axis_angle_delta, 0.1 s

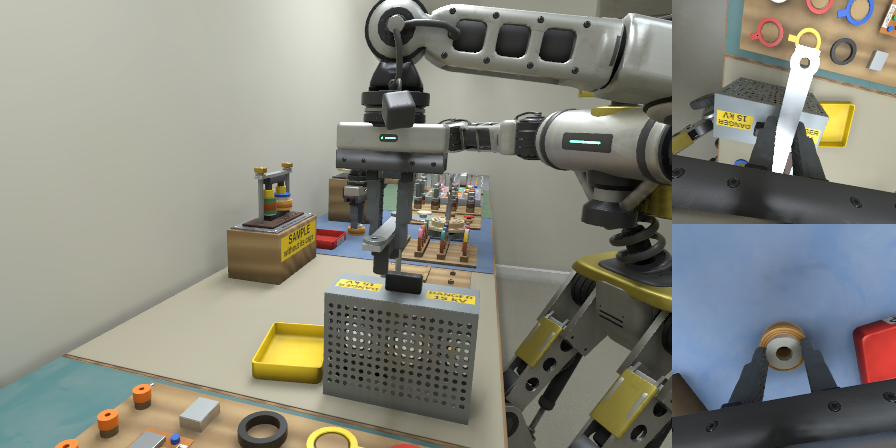R 375 -592 34, 0 0 -100, 60 80 0, 37. L 577 256 216, 0 0 -100, 86 -51 0, 17. Base. Camera 739 704 335, -22 -95 -22, -98 22 2

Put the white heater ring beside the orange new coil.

right rotation: -0.91 -0.40 -0.10 0.1; gripper: 5.0
left position: 0.0 0.0 0.1; gripper: 0.0
base: 0.0 0.0 0.0
